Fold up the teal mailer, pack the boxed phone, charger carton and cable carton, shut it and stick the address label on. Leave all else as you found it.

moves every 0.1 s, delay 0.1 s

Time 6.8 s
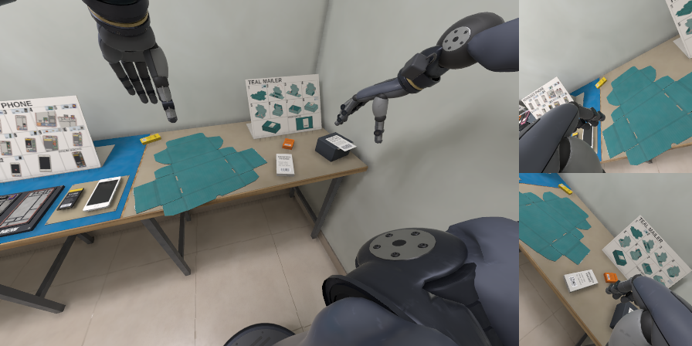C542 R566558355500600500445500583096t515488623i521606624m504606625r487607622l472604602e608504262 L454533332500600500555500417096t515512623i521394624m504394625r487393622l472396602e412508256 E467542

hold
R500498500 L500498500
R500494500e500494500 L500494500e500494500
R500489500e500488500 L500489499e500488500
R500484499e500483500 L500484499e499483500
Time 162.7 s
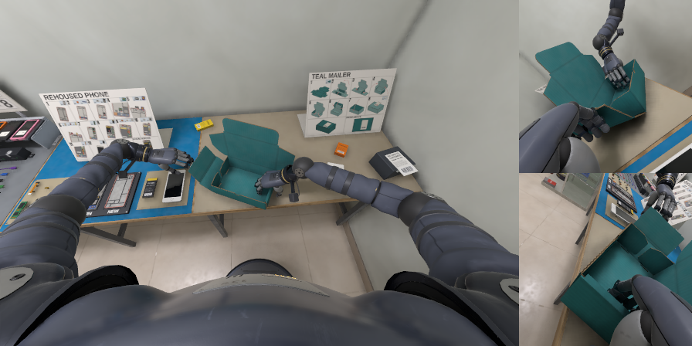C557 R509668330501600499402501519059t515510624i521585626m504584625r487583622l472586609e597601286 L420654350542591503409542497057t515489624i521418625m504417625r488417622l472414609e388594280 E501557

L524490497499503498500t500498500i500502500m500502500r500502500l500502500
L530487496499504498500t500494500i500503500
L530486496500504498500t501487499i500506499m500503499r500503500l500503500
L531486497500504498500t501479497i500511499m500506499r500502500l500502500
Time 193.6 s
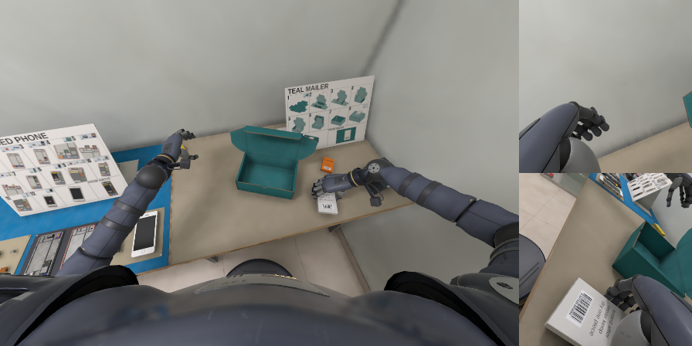C557 R568666324499600500400499509070t515503624i521588625m504588625r488589622l473583609e625586262 L435629360529577557521553418062t515492624i521415626m504415625r487414622l473412610e393616240 E501557

R486469504500510500500
R480474506500514500500
R476478508500517500500
R475482508500518501500
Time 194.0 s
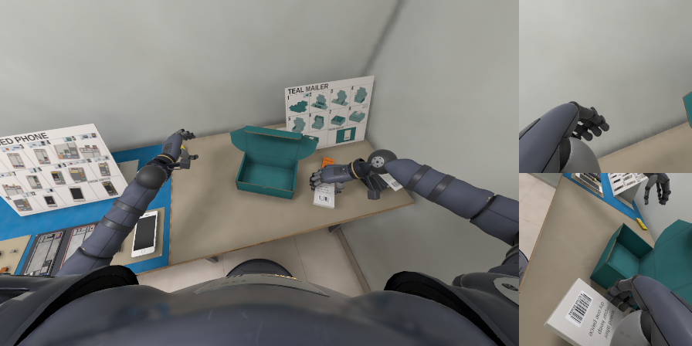C557 R561652326501600500404500527070t515503624i521588625m504588625r488589622l473583609e628580261 L435629360529577557521553418062t515492624i521415626m504415625r487414622l473412610e393616240 E501557

R474484508500518501500
R473486508500518500500
R473488509500518500500t499513500m500495500r500498500
R474490509500518500500
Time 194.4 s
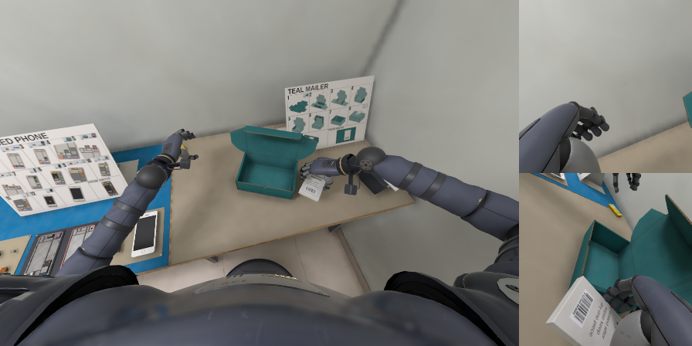C557 R550645330500600500414500551069t515504624i521588625m504587625r488588622l473583609e627581264 L435629360529577557521553418062t515492624i521415626m504415625r487414622l473412610e393616240 E501557

R473492509500518500500
R473494509500518500500
R473496509500518500500
R474498509500518500500t501513500i499492500r500498500e479518516
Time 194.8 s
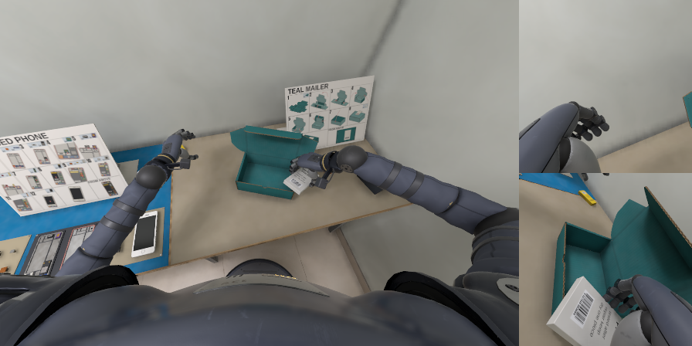C557 R539642334500600500429500570069t514504624i521588625m504588625r488587622l473583609e621587269 L435629360529577557521553418062t515492624i521415626m504415625r487414622l473412610e393616240 E501557

R474499509500518500500
R475500510500518500500
R476502509500518500500
R476502509500518500500
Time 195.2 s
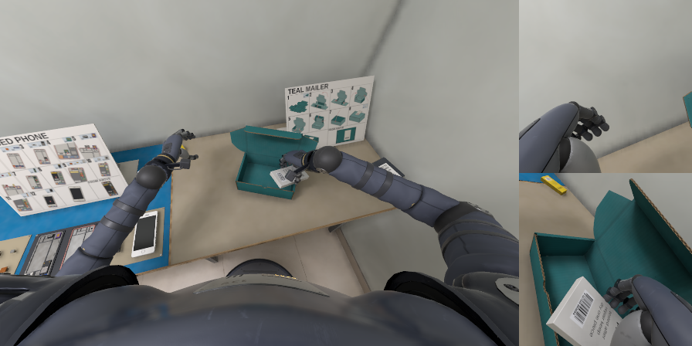C557 R528642338500600499451501587069t515504624i521588625m504588625r488585622l473583609e610596276 L435629360529577557521553418062t515492624i521415626m504415625r487414622l473412610e393616240 E501557

R477503509501518500500
R478503509501518500500r500498500
R479503508500518500500
R481502508500518500500
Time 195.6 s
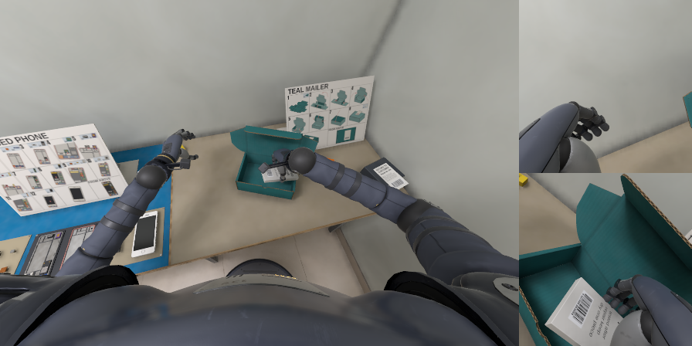C557 R517644343500600500480500598069t515504624i521588625m504588625r488584622l473583609e596605282 L435629360529577557521553418062t515492624i521415626m504415625r487414622l473412610e393616240 E501557

R483501508500518500500
R484500508500517500500
R486500507500516500500
R489506506500514499500i500490500m500499499r500498500e477503506
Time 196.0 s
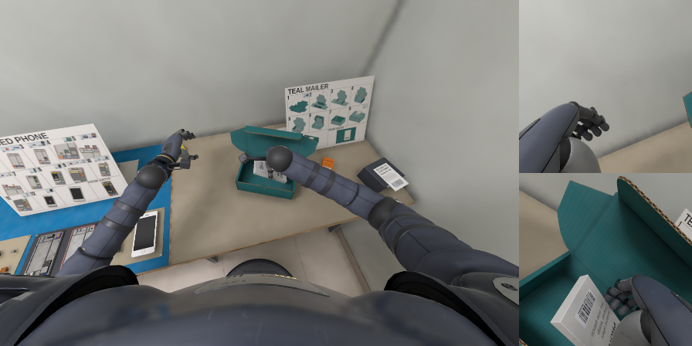C557 R509644346500600500507500600067t515504624i521588625m504585625r488583622l473583609e582610286 L435629360529577557521553418062t515492624i521415626m504415625r487414622l473412610e394616240 E501557

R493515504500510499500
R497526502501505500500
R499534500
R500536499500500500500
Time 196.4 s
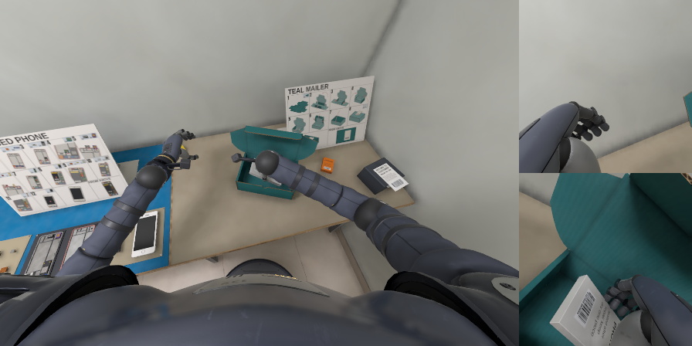C557 R507653348500600500520500598067t515504624i522588625m504585624r488581622l473583609e574612286 L435630360529577557521553418062t515492624i521415626m504415625r487414622l473412610e394616240 E501557

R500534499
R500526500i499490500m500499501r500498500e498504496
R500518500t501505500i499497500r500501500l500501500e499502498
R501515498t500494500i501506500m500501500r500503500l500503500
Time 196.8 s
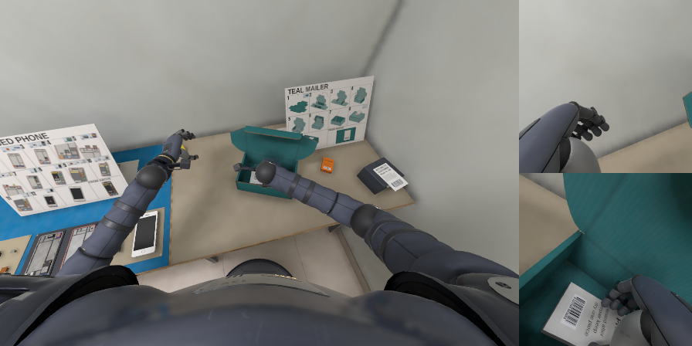C557 R507664348500600501520499598052t515514624i520579625m504584624r488581622l473583609e572615283 L435629360529577557521553418062t515492624i521415626m504415625r487414622l473412610e394616240 E501557

Rt500491500i501509501m500503500r500505500l500504500
Rt500489500i501510501m500504500r500505500l500504500
R501514498t500487500i501512501m500506500r500505500l501502500
Rt500487500i501514500m500506500r500505500l501502500
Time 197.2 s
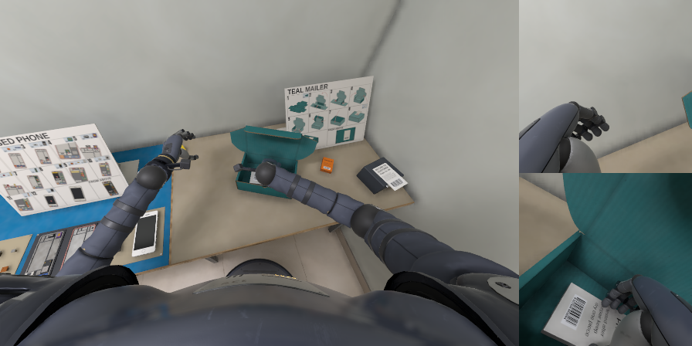C557 R506665349499600502520498598057t515511624i520579625m504587624r488586622l472588609e572615284 L435629361529577557521553418062t515492624i521415626m504415625r487414622l473412610e393616241 E501557

Rt500489500i502518501m500510501r500510500l500508497
Rt500494500i502519500l499508497
Rt500497500i503522499m500504501
Ri503520497
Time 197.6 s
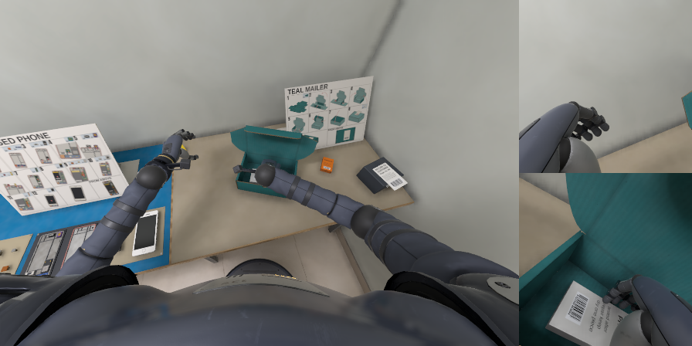C557 R506665349500600503520497598084t515497624i521593625m504597625r488596622l473594607e572616283 L435629361529577557521553418062t515492624i521415626m504415625r487414622l473412610e394616241 E501557

Rt500501500i501506499
Ri499495501
R500496498i499491502
R500480500
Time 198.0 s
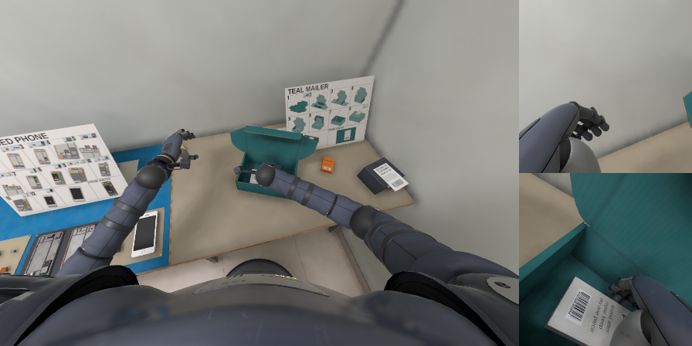C557 R507668348500600500520500598088t515497624i522604624m504597625r488597622l473595607e572616282 L435629360529577557521553418062t515492624i521415626m504415625r487414622l473412610e393616240 E501557

R500461501i499497501
R501453501e505489513
R502454499t500496500i500503500m500503500r500504500l500505498e505488513
R509461497500501500500t500492500i500506500m500508500r500508500l500507496e509490507
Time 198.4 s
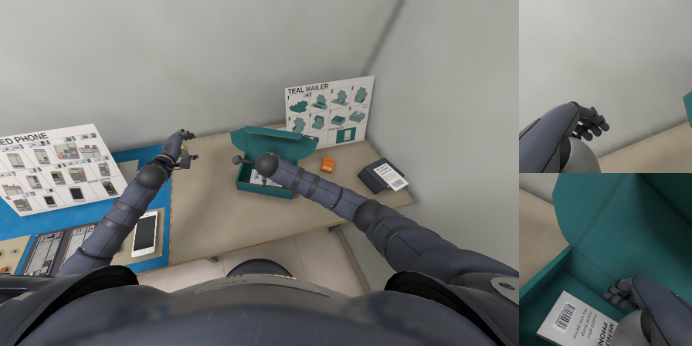C557 R507654348500600500520500598084t515498624i521597626m504597625r488597622l472595607e574613285 L435629360529577557521553418062t515492624i521415626m504415625r487414622l473412610e393616240 E501557

R519472494500501501500i500506499l500507496e518494500
R533488490500501502500i500504499e532498488
R545501487501501503500e543499477
R550506487501502504500i500501500e548497471
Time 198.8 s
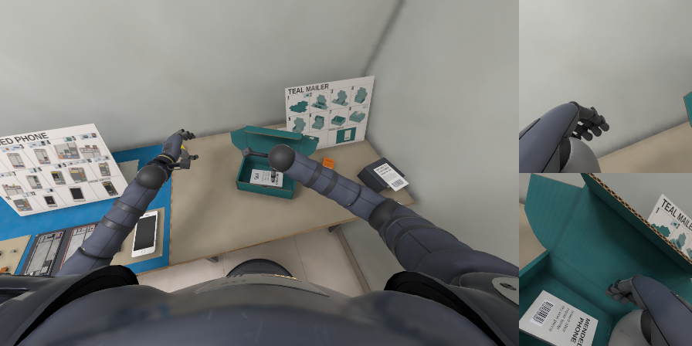C557 R518642344498600501521500598096t515490624i521604625m504604625r488605622l472603603e582610285 L435630360529577557521553418062t515492624i521415626m504415625r487414622l473412610e394616240 E501557

R551507488501502504500e548493469 L498501501499499500500t500504500i500496500m500496500r500496500l500497499
R551506492501502504500e546488469 L486506509494495499500t500507500i500493500m500493500r500493500l500494498
R551506496501502505500e543484469 L474512518488491498500
R550506504501502505500e538481473 L468514522485489498500
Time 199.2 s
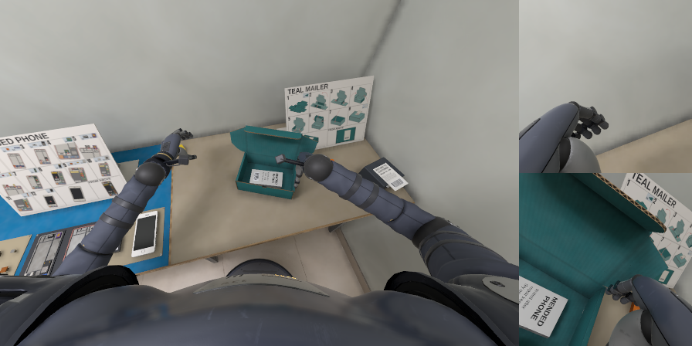C557 R540644340491600503524499597096t515490624i521604625m504604625r488605622l472603603e603607272 L431631363527580553526547416072t515497624i521410626m504410625r487409622l473408608e393616242 E501557

R549506512501502505500e531479478 L467515523484488499500t500501500
R547504520501502505500e523480486 L468514523484488499500
R544502527501503504500e515484494 L468514522485488498500
R539501534501503504500e508489502 L467515522485488498500
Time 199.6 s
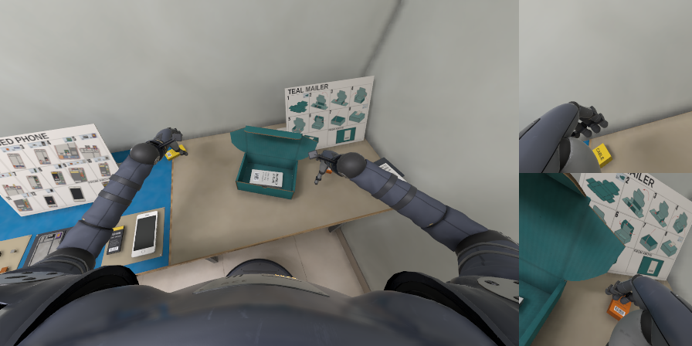C557 R561647347484599505527500596096t515490624i521604625m504604625r488605622l472603603e617598262 L416638372522590537542525413075t515499624i521408626m504408625r487408622l473406608e392612255 E501557

R535501538501502504500e502492508 L467515522485488499500
R533501540501502504500e498494513 L467515523485488499500
R530500538502502503500 L470514521486489499500
R518499523501501502500 L483508512491493499500
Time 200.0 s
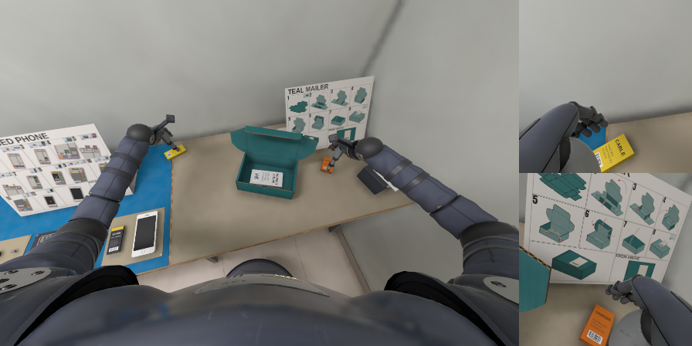C557 R576647363478597506530501595096t515490624i521604625m504604625r488605622l472603603e619594265 L402645381519596519558504419075t515499624i521408626m504408625r487408622l473406608e395608270 E501557

R506499507 L494502503
hold
hold
hold
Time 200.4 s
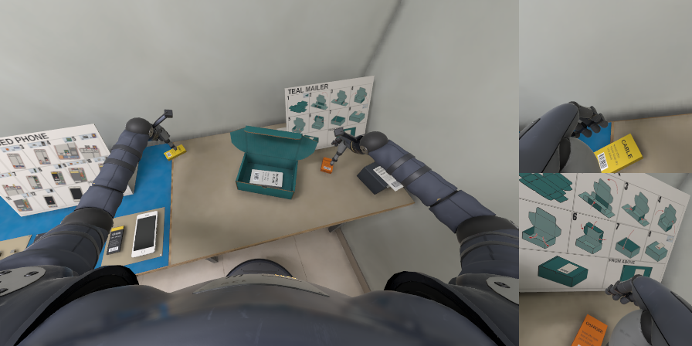C557 R579647367477597507530500595096t515490624i521604625m504604625r488605622l472603602e618594268 L399647383519597515561500421075t515499624i521408626m504408625r487408622l473406608e397606276 E501557

hold
R500502501
hold
R499500500
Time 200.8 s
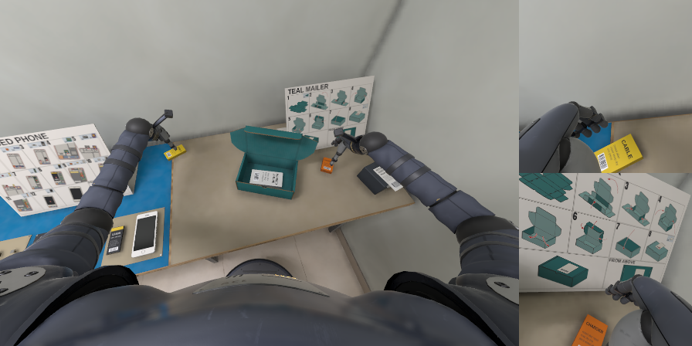C557 R579647367477597507531501595096t515490624i521604625m504604625r488605622l472603602e618594267 L399647383519597515561500421075t515499624i521408626m504408625r487408622l473406608e397606276 E501557

hold
hold
hold
R499518500500502500500 L495517505t500497500m500501500r500501500l500501501
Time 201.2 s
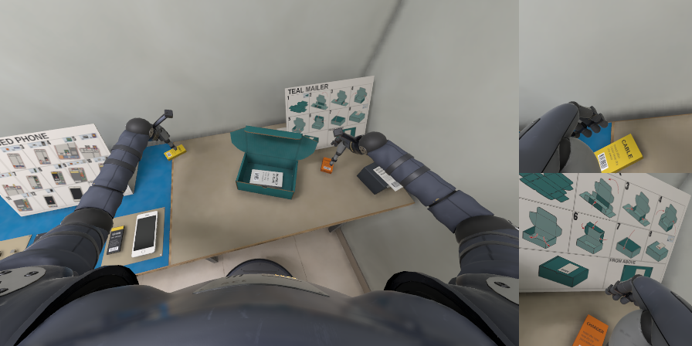C557 R579647368477597507530500595096t515490624i521604625m504604625r488605622l472603602e617594268 L399647383519597515561500421075t515499624i521408626m504408625r487408622l473406608e397606276 E501557

R498535500500504500500 L490533509t500492501i500502500m500502500
R498540500500504500500 L491539509500499500500t500497500i500499500m500501500
R499535501 L493535508t500501500i500501500m500501500r500501500
R499528500 L496529504
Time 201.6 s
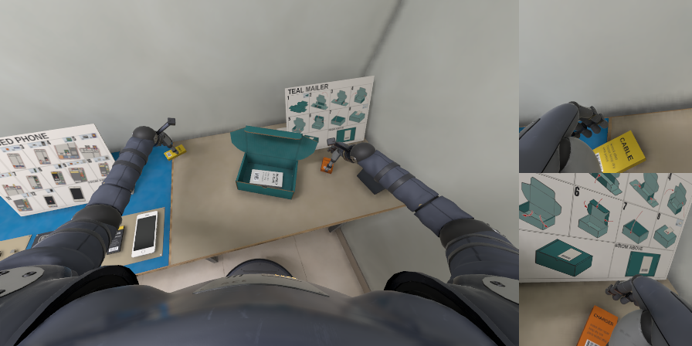C557 R578661368477597508535501594096t515490624i521604625m504604625r488605622l472603602e613600267 L396660386519597514562499421070t515494625i521408626m504409625r487408622l473408608e401607278 E501557

R500521499 L499521501
R501511499 L500511500
R500503500
R500502500500501500500
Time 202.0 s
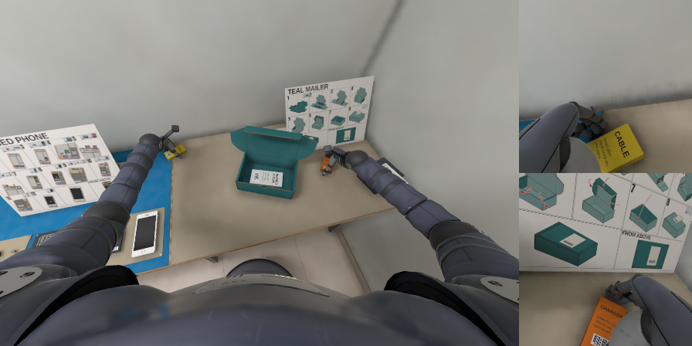C557 R578668368477597508535500594096t515490624i521604625m504604625r488605622l472603602e610603268 L395668387519597515562500421072t515496624i521409626m504409625r487409622l473407608e405608281 E501557

Rt500506501i500496501m500496500r500496500l500498501 Lt500496500i500503500m500504500r500504500l500507501
Rt500507501i500495501m500495500r500495500l500498502 Li500504500m500505500r500505500l500509501
Ri500495500m500495500r500495500 Lt500495500m500505500r500505500
Rt500504500i500496500m500494501r500495500 Lt500496500i500504500m500505500r500505500l500506500
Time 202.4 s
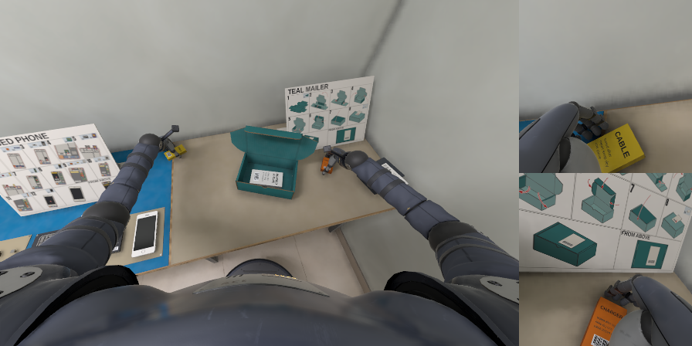C557 R578668368478597509536499593090t515496625i521599626m504602625r488601622l472602604e610603267 L395668387519597515562500422065t515493624i521412626m504413625r487413622l473415609e405608281 E501557

Rt500503500i500496500m500494501r500495500 Lt500496500i500504500m500505500r500505500l500506500
Rt500503500i500496500r500495500 Lt500496500i500504500m500505500r500505500l500506500
Rt500503500i500496500m500495500r500495500l500499501 Lt500496500i500504500m500505500r500505500l500506500
Rt500504500i500496500m500495500r500495500 Lt500496500i500504500m500505500r500505500l500506500
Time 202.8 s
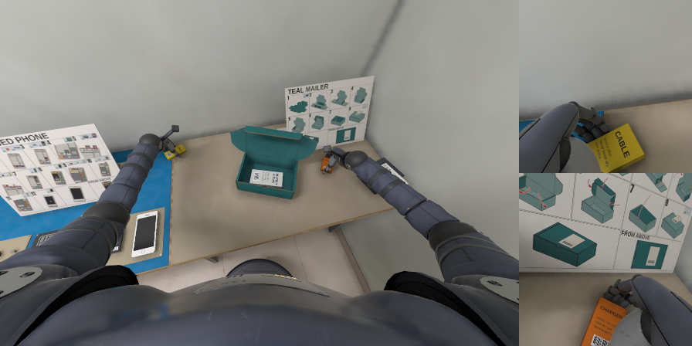C557 R578668368478597509536499593082t515500625i521594626m504599625r488595621l472601604e610603267 L395668387519597515562500422055t515489624i521417626m504419625r487418622l473422609e405608281 E501557

Ri500496500m500495500r500495500l500498501 Lt500496500i500504500m500505500r500505500l500506500
Rt500503500i500496500m500494501r500494500l500496502 Lt500496500i500505500m500505500r500505500l500505500
Rt500503500i500496500r500494500l500495502 Lt500501500i500505500m500505500r500505500l500501500
Rt500499500i500502500m499495500r499494500l500495502 Li500506500m500499500r500505500l500499500
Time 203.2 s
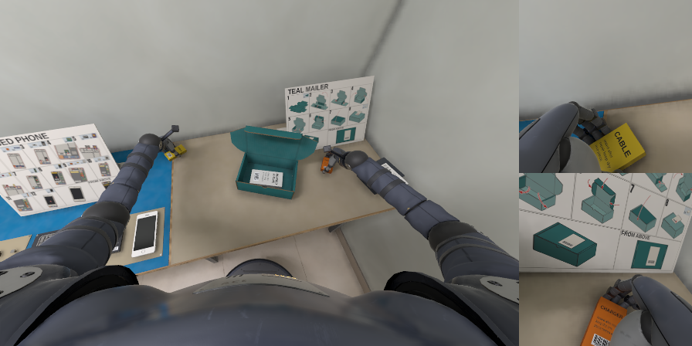C557 R578668368478597509536499593076t515502625i521591626m505596625r488591621l473598606e610603267 L395668387519597515562500422048t515486625i521421626m504424625r487424622l472428609e405608281 E501557

Rt500499500r499500500 Li500506500m500499500r500505500
Ri500502500m499495500r500501500l500494502 Lt500498500i500501500m500501500r500504500l500501500
Ri500501500m500495500l500491502 Lt500492499i500502499m500503499l500501500
Rm500495500l500492501 Lt500487499i500503499m500504499r500501500
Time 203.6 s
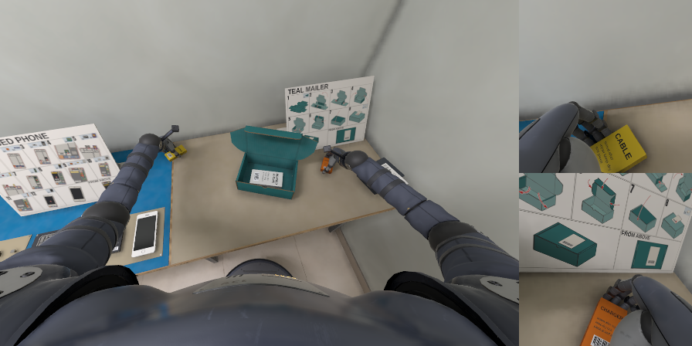C557 R578668368478597509536499593076t515501625i521592626m504592625r487589621l473590609e610603267 L395668387519597515562500422048t515489625i521426626m504425625r487429622l472428609e405608281 E501557

Rm500495500l500495500 Li500504499l500501500
Ri500501500m500495501l500496500 Li500505499
Rl500496500 Lm500503500
Rt500499500m500495500l500495500
Rt500503500i500499500m500499500r500499500l500507500
Rt500508500i500497500
Rt500510501i500496500m500499500r500498500
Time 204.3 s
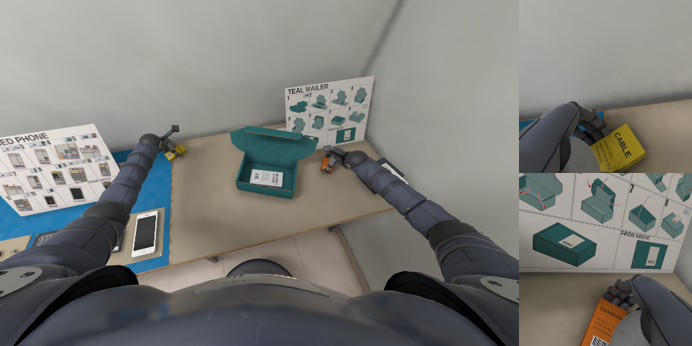C557 R578668368478597509536499593076t515500624i521593626m504588625r488590621l473579609e610603267 L395668387519597515562500422045t516487624i521425625m504426625r487428622l472429609e405608281 E501557

Rt500509500i500496500m500497500l500501500
Ri500496500m500495500l500498500
Ri500497500
Rr500497500
Rm500495500
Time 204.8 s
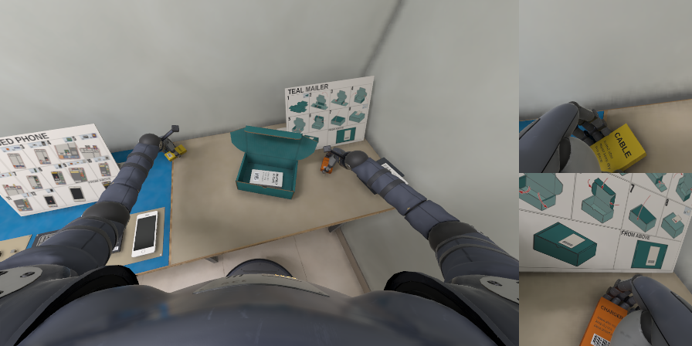C557 R578668368478597509536499593071t516503624i521590625m504589625r488589621l473586609e610604267 L395668387519597515562500422045t516487624i521425625m504426625r487428622l472429609e405608281 E501557

hold
R499499499 L500498500
R499485499 L501487498
R499470498 L504474496
R493466489500499500500e515486496 L510471491500503500500
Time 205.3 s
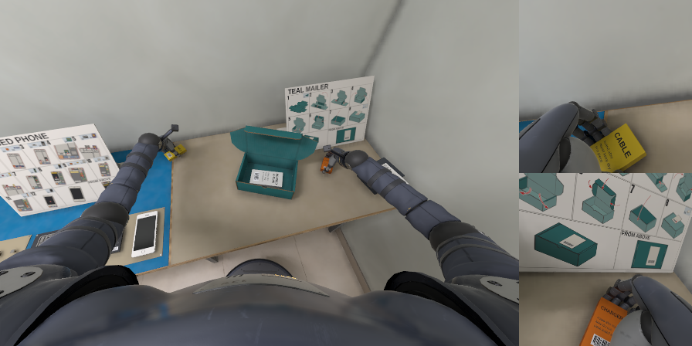C557 R578666367477597509536500593071t516503624i521589625m504588625r488588621l473586609e611603267 L395666387519597515562500422045t516487624i521425625m504426625r487428622l472429609e404608280 E501557

R485472478500498500500 L518475486500506500500
R477478470500497500500t498509501 L528480481500509500500
R472482466500496500500 L535485477500512500500
R467484467499496500500 L540489475500514500500e488502480
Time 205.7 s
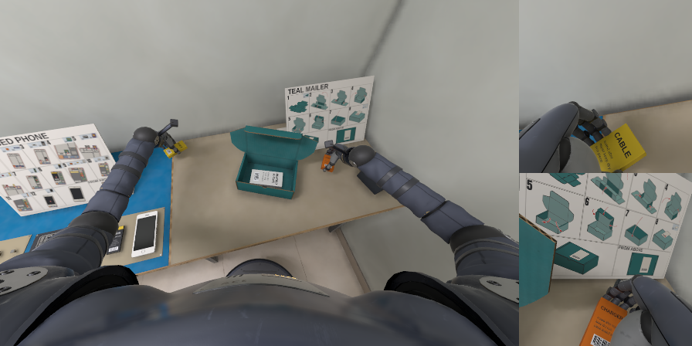C557 R572653359477597509533499594071t515503624i521589625m504588625r488588621l473586609e617598263 L403654381520597514556501417045t516487624i521425625m504426625r487428622l472429609e399609273 E501557

R463484471499496500500 L540489474500515500500e488500483
R458486477500496501500 L540488474499515499500t499490499m500503499r500503499
R455489484500496501500 L540488474499514499500
R452492491499496500500 L540489475500514499500
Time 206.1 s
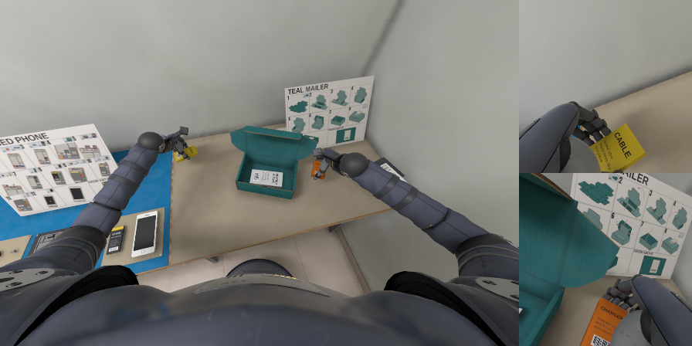C557 R558647348477597507529500596071t515503625i521589625m504588625r488588621l473586609e616600261 L418650371521597510539501408045t516487624i521425625m504426625r487428622l472429609e394610266 E501557

R450494497499497500500e472516522 L540488475500515500500
R450496502500497500500 L539488475499515500500
R451499505500497500500 L540488475499514499500
R453503506500497500500 L540488475500514499500
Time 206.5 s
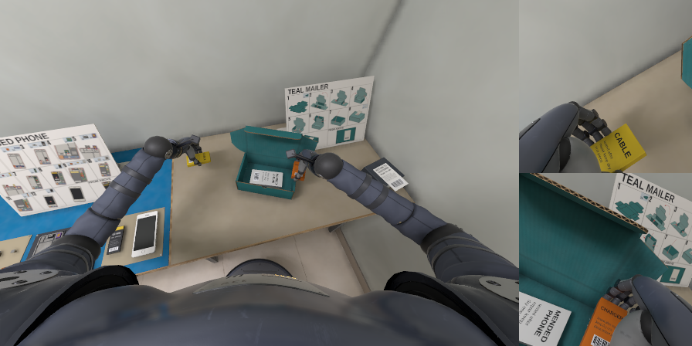C557 R534644344476597506523500597071t515503625i521589625m504588625r488588621l473586609e604608269 L438644358523597504515500401045t515487624i521426625m504427625r487429622l472429609e393610262 E501557

R457507506 L538489477500513500500
R472517504500499500500 L523493486500508500500
R488528502e490507499
R497534500e497506494 L500500499
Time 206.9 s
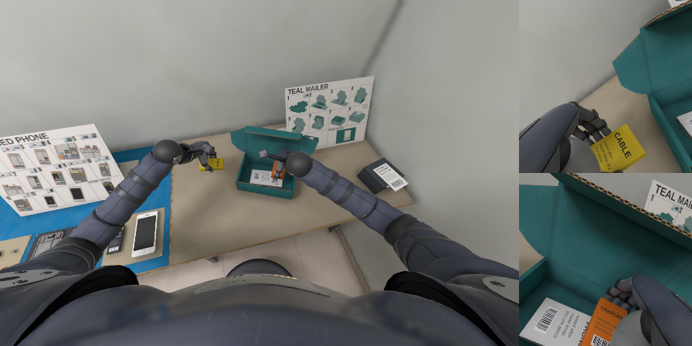C557 R517646347476597505520500598071t515503625i521589625m504588625r488588621l473586609e590614275 L453640349524597500499501400045t516487624i521426625m504427625r487429622l472429609e394611261 E501557

R500533500
R500526499
R500517500t500506500i500499500m500497500
R500508500t500502500m500499500r500499500
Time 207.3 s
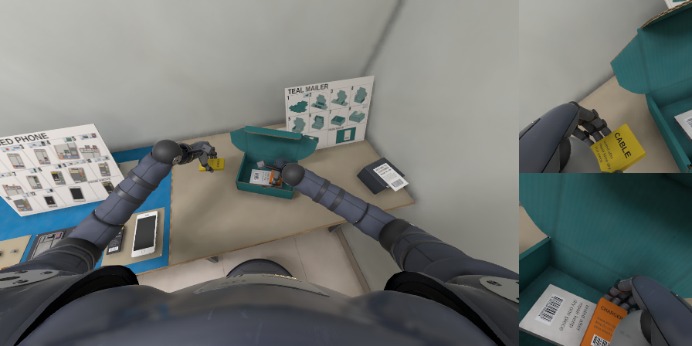C557 R516661347476597504520500598071t515503625i521589625m504588625r488588621l473586609e588616272 L453639349524597500498500400045t515487624i521426625m504427625r487429622l472429609e393611261 E501557

Rt500499500i500501500m500501500r500501500l500501500
Rt500498500i500503500m500502500r500503500
Rt500497500i500504500m500504500r500504500l501501500
Rt500496500i500504500m500504500r500504500l501502500
Rt500498500i500504500m500506500r500507500l500505499
